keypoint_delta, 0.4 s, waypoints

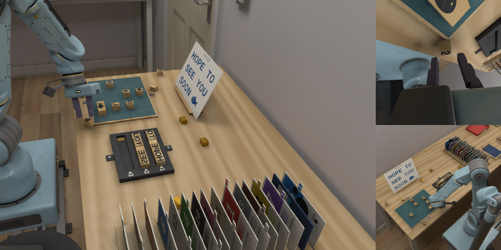R -303 597 882, 18 90 -38, 92 -29 -25, 34. Camera 632, 3 58 82, 100 -5 0

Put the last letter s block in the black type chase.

R506518500500500500500500500
